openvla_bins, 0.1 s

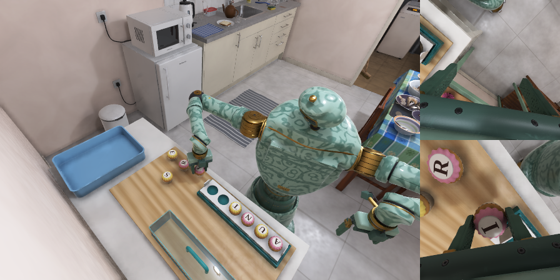R -53 147 1059, -5 70 72, 95 -18 24, 52. L 512 334 750, -5 69 72, 97 19 -12, 110. Base. Camera 1770, 5 -69 -72

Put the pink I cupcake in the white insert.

139 129 112 128 123 123 120 128 128 128 128 128 128 255 128 128 128
